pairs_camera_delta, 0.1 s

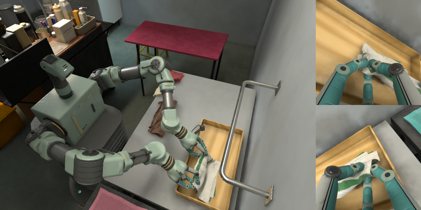R 161 351 902, 72 65 24, -69 64 35, 5, tips 0 -18 145, 3 -2 147, -9 3 146. L 227 236 1002, 73 64 24, 28 4 -96, 4, tips 0 8 146, 7 -6 147, -10 -7 146. Base. Camera 1769, -4 -68 -73

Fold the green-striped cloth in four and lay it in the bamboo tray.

R: position x=+0 y=+1 z=+0 grip=+2 thumb thumb_x=+0 thumb_y=+6 thumb_z=-2 index index_x=-17 index_y=-6 index_z=-11 middle middle_x=+14 middle_y=-7 middle_z=-8 | L: position x=+1 y=+0 z=-1 rotation rx=-0.2 ry=+0.1 rz=-0.1 grip=-4 thumb thumb_x=+0 thumb_y=-10 thumb_z=-5 index index_x=-15 index_y=+10 index_z=-10 middle middle_x=+11 middle_y=+7 middle_z=-7 | base forward=+0 left=+0 turn_left=+0.0
